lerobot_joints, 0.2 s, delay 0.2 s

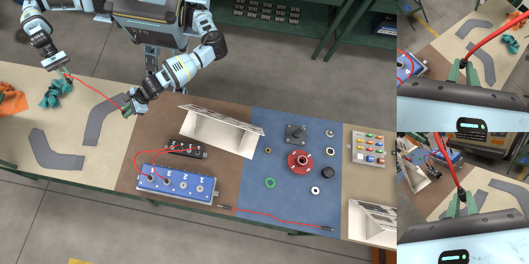R joints 128 80 -97 119 107 -38 -10, 506 -270 306, 60 63 -50, 73 -69 1, 16. L joints 140 28 -115 81 131 -41 -18, 627 54 329, 38 -61 -69, -84 -54 1, 16. Torso joints 461. Base. Camera 1051 478 1410, -35 -8 -93, -21 98 -1
{"right_j1.pos": 127.7, "right_j2.pos": 79.5, "right_j3.pos": -97.0, "right_j4.pos": 119.4, "right_j5.pos": 106.7, "right_j6.pos": -38.4, "right_j7.pos": -10.1, "right_grip.pos": 15, "left_j1.pos": 139.7, "left_j2.pos": 28.1, "left_j3.pos": -114.6, "left_j4.pos": 81.1, "left_j5.pos": 130.9, "left_j6.pos": -40.9, "left_j7.pos": -17.7, "left_grip.pos": 15, "t1.pos": 461.4, "forward.pos": 0.0, "left.pos": 0.0, "turn_left.pos": 0.0}

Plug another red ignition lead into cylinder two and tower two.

{"right_j1.pos": 127.7, "right_j2.pos": 79.4, "right_j3.pos": -97.0, "right_j4.pos": 119.5, "right_j5.pos": 106.5, "right_j6.pos": -38.3, "right_j7.pos": -9.8, "right_grip.pos": 0, "left_j1.pos": 139.6, "left_j2.pos": 28.3, "left_j3.pos": -114.5, "left_j4.pos": 81.2, "left_j5.pos": 130.9, "left_j6.pos": -40.9, "left_j7.pos": -17.9, "left_grip.pos": 0, "t1.pos": 461.4, "forward.pos": 6.0, "left.pos": 12.9, "turn_left.pos": 0.0}
